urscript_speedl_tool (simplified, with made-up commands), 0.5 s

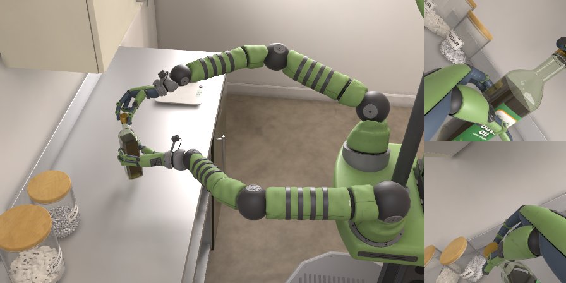R -306 1117 1449, -40 47 -78, -89 -1 45, 15, tips 16 23 148, 16 68 144, 7 37 71. L -307 1268 1470, -68 14 72, 73 0 69, 65, tips 16 -5 147, 23 -84 145, 6 -85 146. Camera 1400, 0 64 76, 100 0 0

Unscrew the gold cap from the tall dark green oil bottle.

right: speedl(in_tool([-0.002, 0.000, -0.007, 0.45, 0.00, -0.24]), a=5)
right: rq_move(255)
right: set_thumb([0.000, 0.000, 0.000])
right: set_index([0.000, 0.000, 0.000])
right: set_middle([0.000, 0.000, 0.000])
left: speedl(in_tool([0.000, 0.001, 0.002, 0.00, 0.00, 0.00]), a=5)
left: rq_move(148)
left: set_thumb([0.000, 0.000, 0.000])
left: set_index([0.000, 0.000, 0.000])
left: set_middle([0.000, 0.000, 0.000])
